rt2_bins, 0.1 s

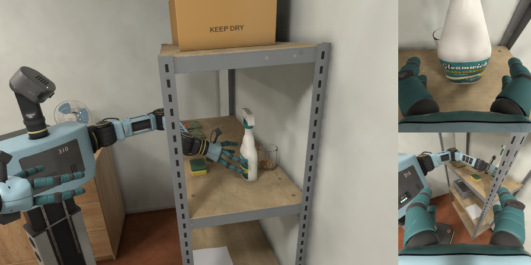R 446 -111 250, -24 94 -26, 97 26 3, 112, tips 19 -66 131, 19 66 131, -19 66 131, -19 -66 131. L 598 476 87, 71 60 -36, 64 -76 0, 112, tips 19 80 122, 19 -81 122, -19 -81 122, -19 81 122. Camera 1034 -300 548, -59 72 -37, 79 61 -7

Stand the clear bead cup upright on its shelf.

0 128 128 128 128 128 128 0 128 128 128 128 128 128 128 128 128 128 128 128 134 133 125 128 128 128 0 128 123 131 128 134 131 128 134 131 128 122 131
